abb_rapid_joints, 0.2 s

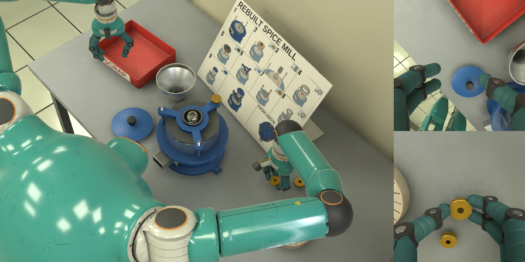R joints 81 65 -87 99 88 -68 -9, 463 -258 35, 0 0 -100, 50 87 0, 20, tips 0 -19 146, 12 18 147, -12 18 147. L joints 115 82 -108 106 -72 74 -8, 441 318 203, 0 1 -100, 66 -75 -1, 48, tips 0 33 146, 12 -32 146, -12 -32 146. Torso joints 479. Base. Camera -293 -529 1382, 46 34 -82, 60 -80 1
T_ROB_R: MoveAbsJ [81.1,64.7,-87.2,98.6,87.6,-68.2,-8.7], vmax, fine, tool0;
T_ROB_R: g_MoveTo 20.4;
T_ROB_R: Set_thumb [0.0,-19.2,145.8];
T_ROB_R: Set_index [11.5,18.4,146.7];
T_ROB_R: Set_middle [-11.5,18.1,146.5];
T_ROB_L: MoveAbsJ [114.7,81.6,-107.9,106.4,-72.0,73.7,-8.0], vmax, fine, tool0;
T_ROB_L: g_MoveTo 48.3;
T_ROB_L: Set_thumb [0.0,33.4,145.5];
T_ROB_L: Set_index [11.5,-31.9,146.5];
T_ROB_L: Set_middle [-11.5,-31.9,146.2];
Set_torso [479.4];
Set_base [0.0,0.0,0.0];

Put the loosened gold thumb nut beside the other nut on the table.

T_ROB_R: MoveAbsJ [80.8,64.5,-87.2,98.4,87.3,-67.9,-8.8], vmax, fine, tool0;
T_ROB_R: g_MoveTo 5.7;
T_ROB_R: Set_thumb [0.0,-5.5,140.8];
T_ROB_R: Set_index [11.5,7.7,142.9];
T_ROB_R: Set_middle [-11.5,8.9,143.8];
T_ROB_L: g_MoveTo 48.8;
T_ROB_L: Set_thumb [0.0,33.9,145.6];
T_ROB_L: Set_index [11.5,-32.3,146.6];
T_ROB_L: Set_middle [-11.5,-32.3,146.2];
Set_base [-0.1,0.1,0.0];
